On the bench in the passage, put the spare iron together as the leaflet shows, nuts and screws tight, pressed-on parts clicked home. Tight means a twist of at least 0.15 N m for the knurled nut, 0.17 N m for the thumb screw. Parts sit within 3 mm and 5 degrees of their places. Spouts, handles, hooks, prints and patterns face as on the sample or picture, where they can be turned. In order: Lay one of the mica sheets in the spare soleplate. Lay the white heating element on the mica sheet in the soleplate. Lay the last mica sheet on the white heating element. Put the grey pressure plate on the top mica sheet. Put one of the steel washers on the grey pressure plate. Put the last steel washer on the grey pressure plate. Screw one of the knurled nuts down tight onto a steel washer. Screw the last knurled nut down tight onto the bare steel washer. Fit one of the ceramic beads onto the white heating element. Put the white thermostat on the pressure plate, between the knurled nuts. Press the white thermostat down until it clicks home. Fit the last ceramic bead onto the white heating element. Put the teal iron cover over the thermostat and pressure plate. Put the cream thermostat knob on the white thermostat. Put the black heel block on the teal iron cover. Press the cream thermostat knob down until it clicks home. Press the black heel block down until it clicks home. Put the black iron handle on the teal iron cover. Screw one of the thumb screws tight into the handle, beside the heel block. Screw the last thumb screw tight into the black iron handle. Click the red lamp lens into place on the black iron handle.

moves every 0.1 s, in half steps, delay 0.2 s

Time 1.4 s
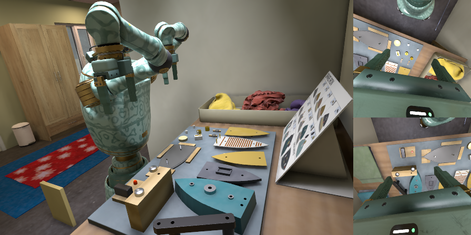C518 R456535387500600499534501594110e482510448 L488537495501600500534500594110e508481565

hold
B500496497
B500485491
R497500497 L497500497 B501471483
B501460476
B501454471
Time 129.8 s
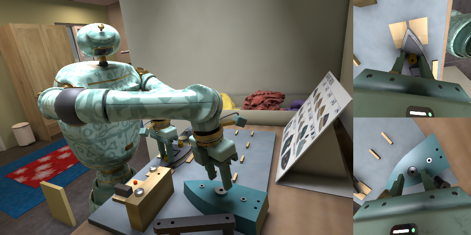C518 R516585357515598509553500415044e436526365 L478596416501600499429501571037e498561483

L497498501500396500500
L497498501499396502500
L500498500500396500500
L500498500500396500500e506474500
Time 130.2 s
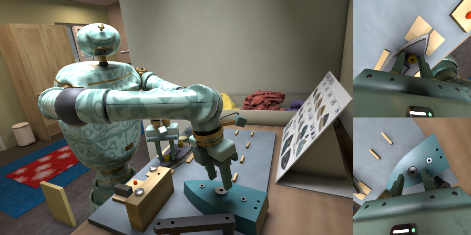C518 R516585358515598509553500415044e436526365 L478596416501600499400501499037e501554484

L497500501500396500500
L497500501500396500500
L500498500500394500500
L500498500499396502500
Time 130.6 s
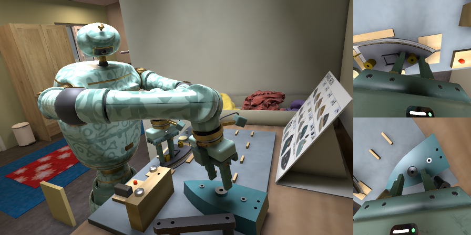C518 R516585358515598509553500415044e436526365 L477596416501600499430500428037e503548484

L500498500499404502500
L497498501500440500500
L497498501500478500476
hold
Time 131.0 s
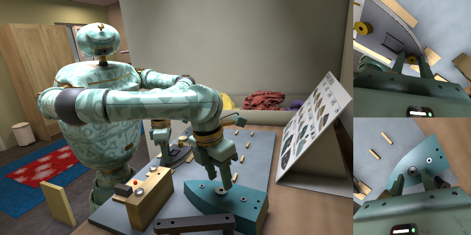C518 R516585358515598509553500415044e436526365 L478596416500600499492499400037e504541483

hold
hold
L500498500500508500500
L500500500500544500500
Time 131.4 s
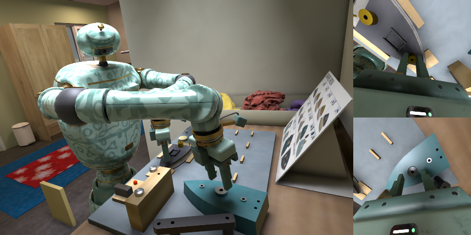C518 R516585358515598509553500415044e436526365 L477596416500600499511499401021e504540483

L500500500500584500500
L500500500500602500500
L500500500500602500500
L500500500500602500500e491538501
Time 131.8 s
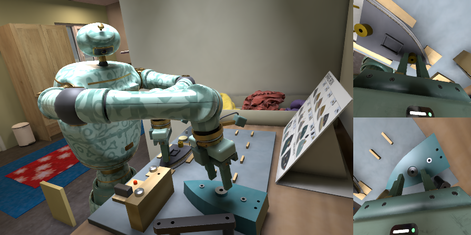C518 R516585358515598509553500415044e436526365 L477596416500600500478500402021e504543483

L500500500500604500500
L500500500500604500500
L500500500500604500500
L500500500500602500500
